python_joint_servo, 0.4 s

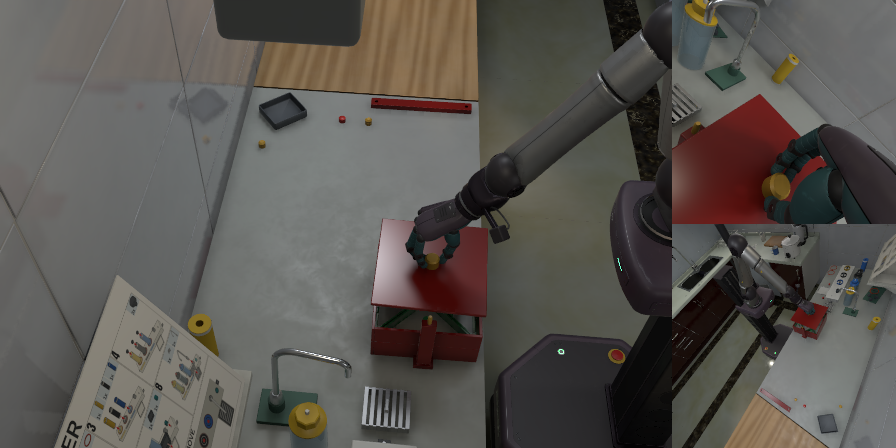R joints -10 22 -1 122 -19 -2 18, 508 92 195, 1 0 -100, 98 18 1, 21, tips 17 26 124, 25 62 126, 7 62 125, -10 43 56, -22 42 51. Torso joints 745. Base. Camera 595 1008 1363, 7 -64 -76, -99 -10 0
arm.servo_j([-0.183, 0.390, -0.019, 2.122, -0.323, -0.033, 0.317])
arm.gripper.move(0.021)
arm.move_thumb(0.017, 0.026, 0.124)
arm.move_index(0.025, 0.062, 0.126)
arm.move_middle(0.007, 0.062, 0.125)
arm.move_ring(-0.010, 0.043, 0.056)
arm.move_little(-0.022, 0.042, 0.051)
torso.move(0.745)
base.move(0.000, 0.000, 0.000)

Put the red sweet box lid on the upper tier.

arm.servo_j([-0.326, 0.523, -0.183, 2.133, -0.400, -0.187, 0.441])
arm.gripper.move(0.006)
arm.move_thumb(0.017, 0.039, 0.121)
arm.move_index(0.023, 0.055, 0.124)
arm.move_middle(0.006, 0.057, 0.124)
arm.move_ring(-0.011, 0.042, 0.056)
arm.move_little(-0.021, 0.041, 0.051)
